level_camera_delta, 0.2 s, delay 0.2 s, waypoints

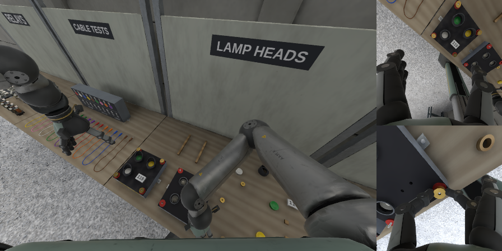R 39 718 69, 0 100 0, 49 0 -87, 20, tips 0 -19 144, 23 84 142, 0 18 146, -23 83 143. L -383 410 286, 0 100 -1, 98 0 18, 126, tips 0 76 145, 23 -74 147, 0 -74 147, -23 -74 147. Base. Camera 800, 0 73 69, 100 0 0

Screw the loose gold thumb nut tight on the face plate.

R499499499500555500486t500511496i500499501m500481493r500497501 L500501500 B500500500
